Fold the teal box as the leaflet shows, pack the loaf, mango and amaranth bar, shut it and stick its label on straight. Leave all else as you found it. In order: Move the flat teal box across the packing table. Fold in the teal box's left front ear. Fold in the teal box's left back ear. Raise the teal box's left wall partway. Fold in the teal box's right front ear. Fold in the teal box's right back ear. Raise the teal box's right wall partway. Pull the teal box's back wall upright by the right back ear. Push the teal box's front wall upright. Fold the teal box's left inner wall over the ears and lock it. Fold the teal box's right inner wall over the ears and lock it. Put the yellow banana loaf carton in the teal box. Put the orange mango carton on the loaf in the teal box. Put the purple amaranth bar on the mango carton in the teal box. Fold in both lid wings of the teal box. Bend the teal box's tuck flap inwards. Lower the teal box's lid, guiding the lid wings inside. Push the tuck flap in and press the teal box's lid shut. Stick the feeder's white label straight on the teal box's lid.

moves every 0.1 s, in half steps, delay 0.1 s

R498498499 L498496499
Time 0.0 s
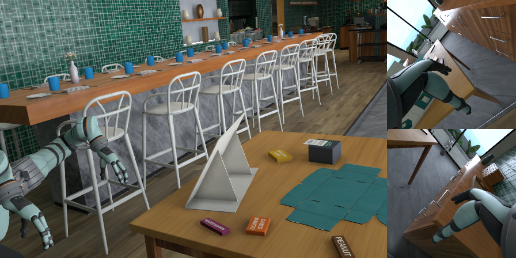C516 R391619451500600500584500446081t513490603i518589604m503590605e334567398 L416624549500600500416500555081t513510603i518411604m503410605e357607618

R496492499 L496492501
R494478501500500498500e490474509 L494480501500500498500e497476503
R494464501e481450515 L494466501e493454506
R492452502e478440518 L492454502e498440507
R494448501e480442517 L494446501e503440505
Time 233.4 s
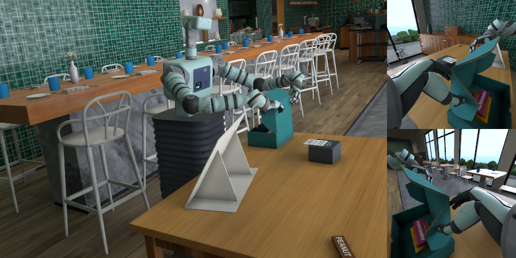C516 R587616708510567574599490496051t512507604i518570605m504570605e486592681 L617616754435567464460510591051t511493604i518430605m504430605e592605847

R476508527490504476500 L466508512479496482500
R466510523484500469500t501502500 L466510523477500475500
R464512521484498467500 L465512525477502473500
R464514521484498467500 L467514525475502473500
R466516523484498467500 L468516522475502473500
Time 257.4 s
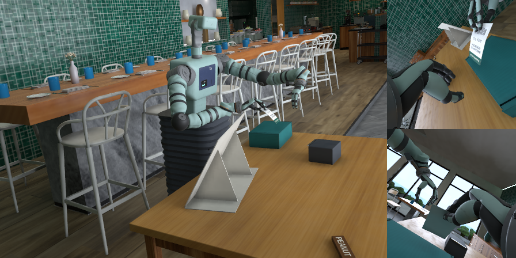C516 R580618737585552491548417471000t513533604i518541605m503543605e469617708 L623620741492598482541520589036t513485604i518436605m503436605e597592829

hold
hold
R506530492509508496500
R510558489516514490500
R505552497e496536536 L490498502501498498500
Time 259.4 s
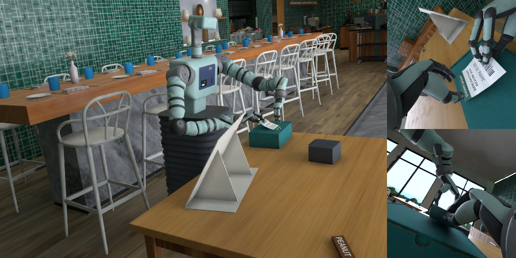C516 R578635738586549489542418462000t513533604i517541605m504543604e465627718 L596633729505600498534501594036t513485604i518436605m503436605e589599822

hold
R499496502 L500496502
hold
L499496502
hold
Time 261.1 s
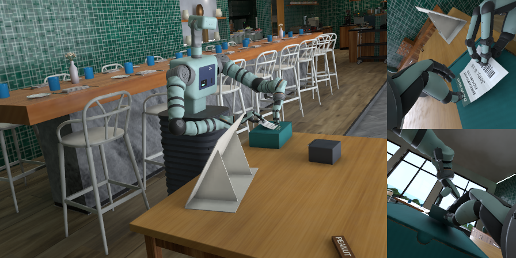C516 R578636739587549492543418463000t513533604i517541605m503543605e464626717 L595636729505600497534501594036t513485604i518436605m503436605e588601822

L497502505
hold
R499496502
hold
L499500502
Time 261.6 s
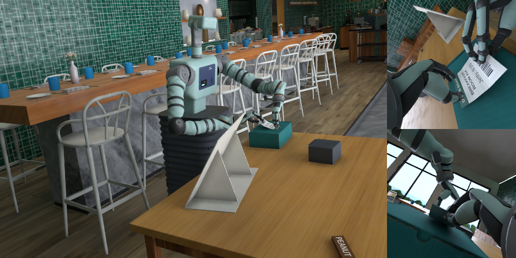C516 R577636739587549494544418464000t513533604i517541605m503543605e463625716 L595638730505600497534501594036t513485604i518436605m503436605e588602823

R499498502500502500500 L499504502
L499508502
R500498502500502500500 L499510502
L499512504
R500498502 L499512504
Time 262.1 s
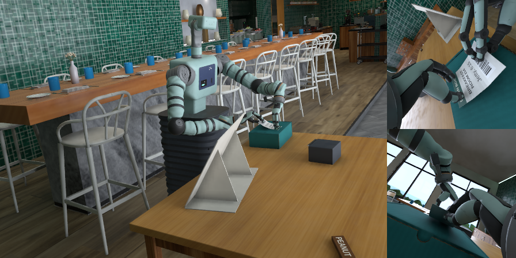C516 R577636739587549493544418464000t513533604i517541605m503543605e463626717 L595640729505600497534501594036t513485604i518436605m503436605e587602823

L500510502
hold
hold
hold
hold
hold
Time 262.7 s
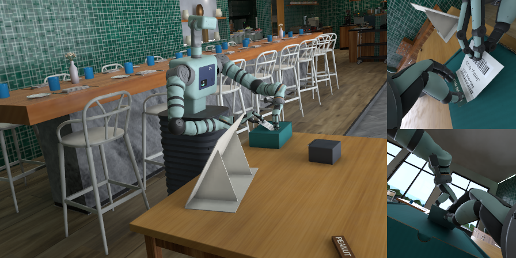C516 R577636739587549493544418464000t513533604i517541605m503544605e464626717 L595642729505600497534501594036t513486604i518437605m503436605e587603823

Rt501505498i500499499 Lt499499501
Rt501500500i500501500m500499500
R499498502t500499500m500501500 Li500499501
Rt500499500i500502501m500502500 Lt499499500
Rt500498500i500504501m500503500
Rt501498500i500505501m500504500 L501508504
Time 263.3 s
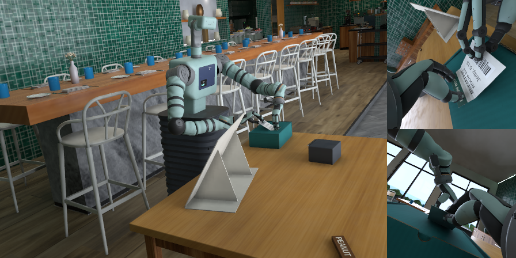C516 R577636739587549493544418464000t513531604i517541605m503545605e464626717 L595642729505600497534501594036t513485605i518437605m503436605e587603823

Rt501491500i500515501m500509500
Rt501488500i500511500m500509500
Rt501488500i500511500
Rt501491499i501505499 Lt499498500
Li500498500
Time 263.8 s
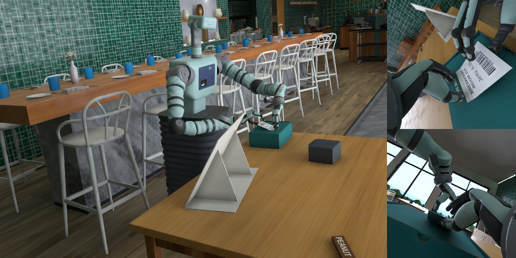C516 R577636739587549493544418464023t512518604i517554606m503555605e464626717 L595642730505600497534501594036t513485605i518437606m503436605e587603823

hold
R488494503t502500500m501501500
R472492505
R458490506t502502501e467488492 Lt498499499
R454490505t502503500
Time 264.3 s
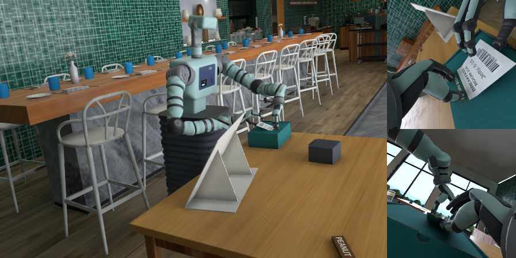C516 R574636739587549493544418464027t512516604i518555605m504556605e462626717 L594642730505600497534501594035t515484605i518436605m503436605e587603823

R452484489t503503500 Lt495500499
R454478462t500504500 Lt497501500
R459466436t499495500i500509500m500508500e451442461 L502502501
R466452420t499488500i500514500m500514500e457426453 L502494501
R471444416t499489500i500514500m500513500e460420456 L502484501t500501500i499500500
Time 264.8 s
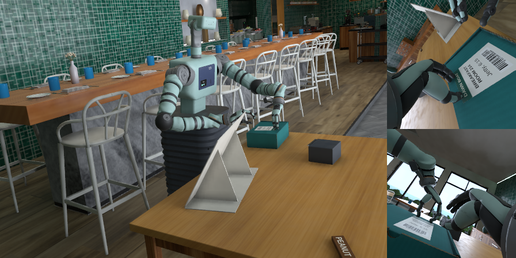C516 R562629729587549493544418464030t513517604i518560605m504560605e449616711 L594642730505600497534501594036t511484604i518436605m503436605e587603823

R474438418i500508500e464418463 L500474502t502501500
R479448439e473436476 L499476504i500501500
R489474474
L499494504
hold
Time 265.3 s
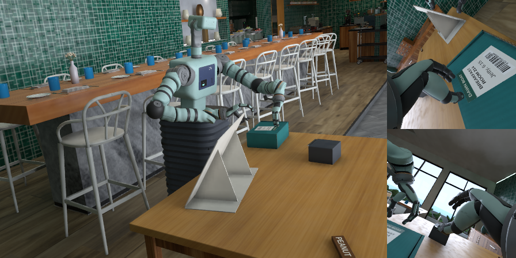C516 R557619713587549493544418464050t513508604i518570605m504570605e441598702 L595638730505600497534501594036t512485604i517436605m503436605e588601823

R500498502
hold
R499496502 L493498506
L471498515500498498500
L450502525500496498500
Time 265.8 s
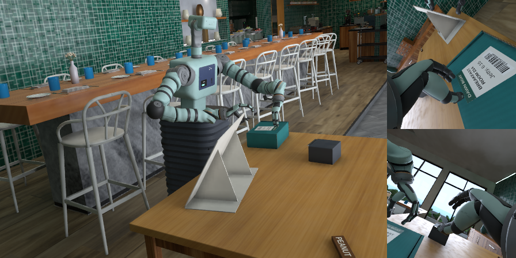C516 R557619713587549493544418463050t512508604i518570605m504570605e441599703 L594638730505600497533501594036t512485604i518436605m503436605e588602823

L445504528500494500500
L450508525
L471516515500498502500
L487522507
L497514503
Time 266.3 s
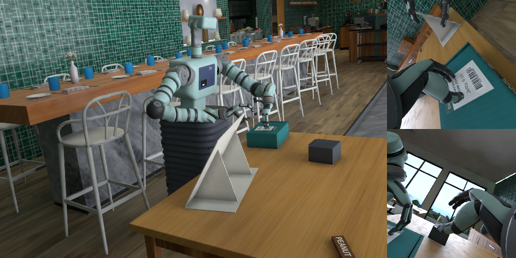C516 R557619713587549493544418463050t512508604i518570605m504570605e441599703 L582641735506600498530501595036t512485604i518436605m503436605e587609830

L499504504
L495494505
L490482509i501500500
L475480516
L462488522
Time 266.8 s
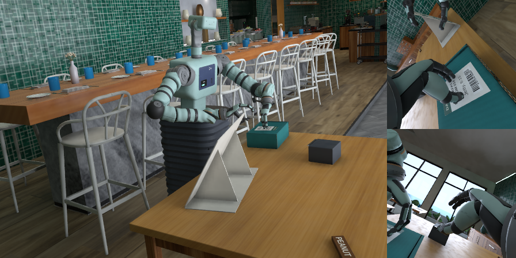C516 R558619713587549493544418463050t512508604i518570605m504570605e441599703 L580640736505600498530501595036t512485604i518436605m503436605e587609830

L462498522
L473504517
L486514510
L495518505
L499512502
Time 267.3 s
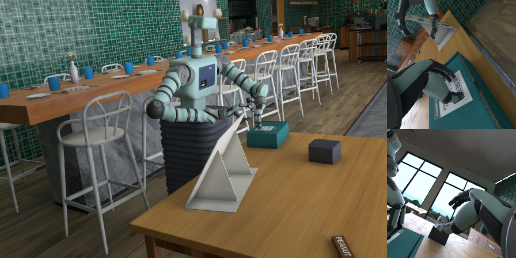C516 R557619713587549493544418463050t512508604i518570605m504570605e441599703 L573642740506600498530500595036t512485604i518436605m503436605e587613833

hold
L501504504
hold
Lt501500501
hold
L501502504i500499501
L504494507
L507484513
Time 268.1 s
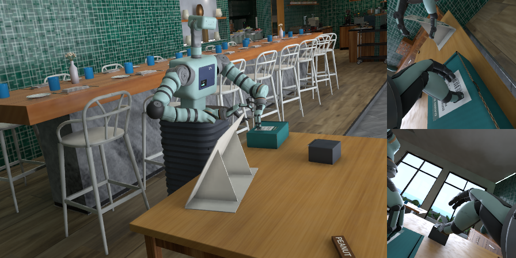C516 R557619713587549493544418463050t512508604i518570605m504570605e441599703 L573642740505600498530501595036t512484605i518436605m503436605e586613834

L512484524
L514494532
L510508524
L503516512i500501499
L501510504
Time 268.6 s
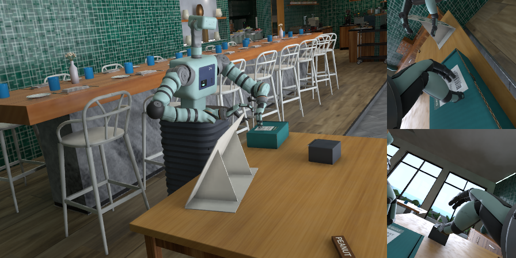C516 R557619713587549493544418464050t512508604i518570605m504570605e441599703 L576642745505600498530501595037t513485605i518436606m503436605e589613839

L502504501
L510492498
L519482493t499500499
L533482484
L542494479
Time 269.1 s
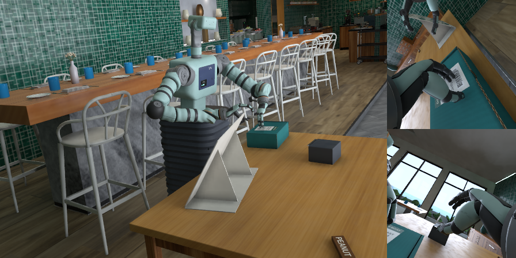C516 R557619713587549493544418463050t512508604i518570605m504570605e441599703 L578641744505600498530501595036t513485605i518436605m503436605e589612838

L532508486
L515516494
L504510499
L503504503
L510492500i500499501
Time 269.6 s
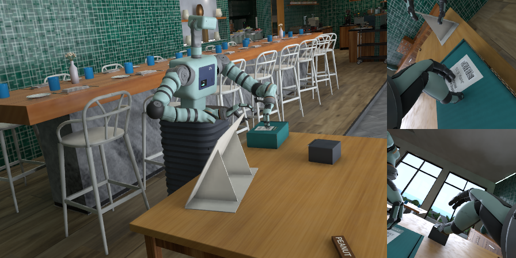C516 R557618713587549493544418464050t512508604i518570605m504570605e441599703 L585642740505600497530501595036t512485604i518437605m503437605e590610835

L521482493i500499501
L533482484
L540494480
L532506486
L514516497
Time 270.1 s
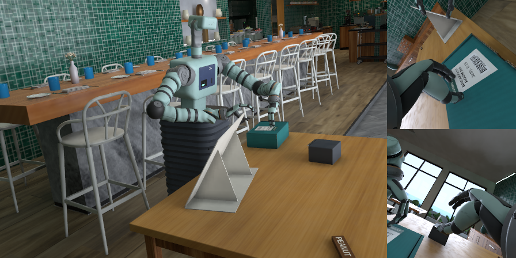C516 R558619713587549493544418463050t512508604i518570605m504570605e441599703 L592640737505600498530500595036t512485604i518436606m503436605e590606831

L504510501
hold
hold
hold
Rt500495500i500505500m500505500 L503484505t500506501i499493500m500494500
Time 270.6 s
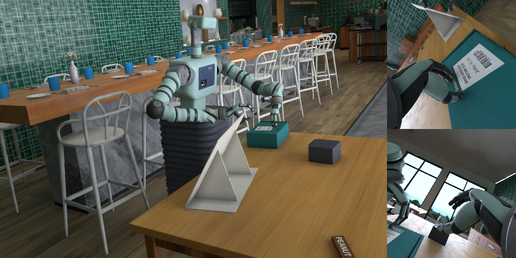C516 R557618713587549493544418464050t512508604i518570605m504570605e441599703 L594642736505600497530501595036t512485604i518437605m503436605e590606830

R500494500t500498500i500503500m500503500 L504460509t500503501i499494500m500497500
R498486499t500493500i500507500m500507500 L506434517t500507500i500491500m500492500
R493480498t500489500i500511500m500511500 L512424532t501511500i500490500m500489500
R493476498t500488500m500511500 L519428551t501516500i500486500m500485500
R493476498i500507500 L524438564t500514500m500486500e530488546
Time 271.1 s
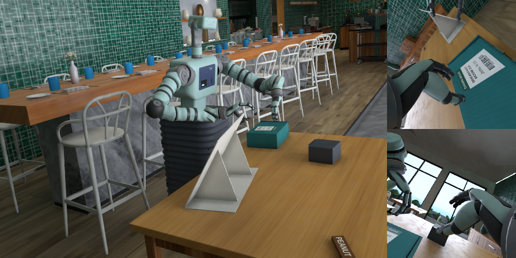C516 R557617712587549493544418463065t512501605i518579606m504578605e441597702 L596630739506600498530501595053t512493605i518427606m503428605e594602833

R495478497 L528446571i500492500
R497478495 L528448573
R495478495 L528448573
R495480497 L527452568
R496486499 L515468544
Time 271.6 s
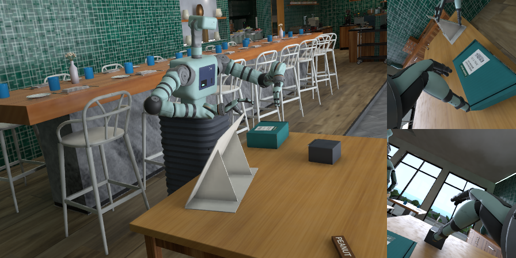C516 R556611711587549493544418463080t512493604i518586605m504585605e439592701 L603615757506600497530501595079t512506605i518414605m503414605e603597848

hold
hold
hold
L500498502
hold
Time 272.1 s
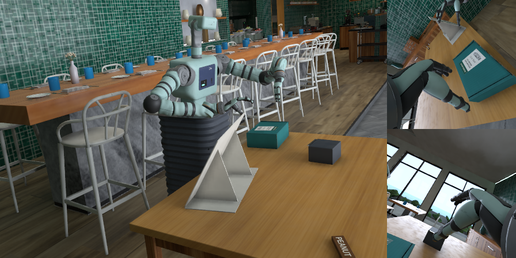C516 R555610710587549493544418463080t512493604i518586605m504585605e439591700 L605612763506600498530501595080t512507604i518414605m503414605e605595852

hold
hold
hold
hold
hold
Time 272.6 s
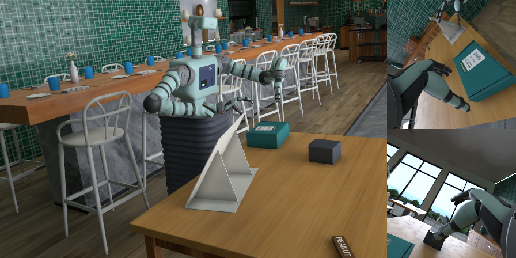C516 R555610710587549493544418463080t512493604i518586605m504585605e439591700 L605612763506600498530500595080t512507604i518414605m503414605e605595852

hold
hold
hold
hold
hold
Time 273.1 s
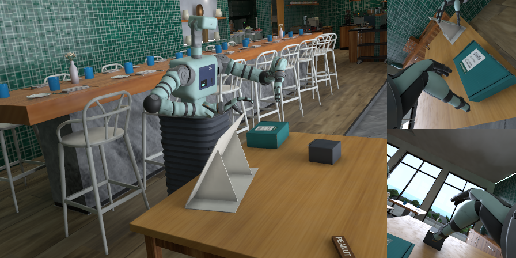C516 R555610710587549493544418463080t512493604i518586605m504585605e439591700 L605612763506600498530500595080t512507604i518414605m503414605e605595852

done
